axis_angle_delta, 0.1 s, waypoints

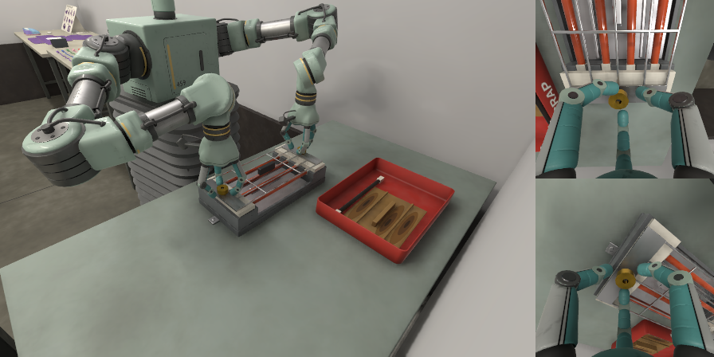R 409 -212 94, 0 1 -100, 14 99 1, 42, tips 0 -28 146, 25 14 146, -26 14 147. L 466 96 95, -1 1 -100, -95 -30 1, 38, tips 0 26 145, 26 -3 143, -24 -17 146. Base. Camera 809 -618 525, -44 69 -58, 83 56 3

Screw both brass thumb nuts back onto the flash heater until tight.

right position: 0.0 0.0 0.3; gripper: 4.6; thumb: 0.0 -0.2 0.0; index: 0.2 0.1 0.0; middle: -0.1 0.1 0.0
left position: 0.2 0.0 0.2; rotation: 0.15 -0.50 0.85 0.4; gripper: 5.1; thumb: 0.0 0.5 0.1; index: 0.5 -1.7 0.5; middle: -0.3 0.1 0.1
base: 0.0 0.0 0.0
